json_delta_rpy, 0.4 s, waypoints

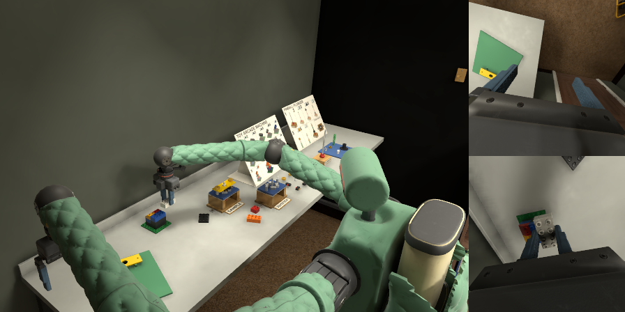R 872 112 131, -1 0 -100, -100 -9 1, 30. L 563 697 317, 0 0 -100, 0 100 0, 110. Base. Camera -234 1013 1009, 57 -70 -43, -77 -64 2

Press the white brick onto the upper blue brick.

{"right": {"position": {"x": 30.5, "y": 33.8, "z": -22.1}, "rotation": {"roll": 0.2, "pitch": -0.5, "yaw": -0.8}, "grip": 0.16}, "left": {"position": {"x": -0.4, "y": -0.2, "z": 0.3}, "rotation": {"roll": -0.1, "pitch": 0.0, "yaw": 0.0}}, "base": {"forward": -0.1, "left": 0.0, "turn_left": 0.0}}
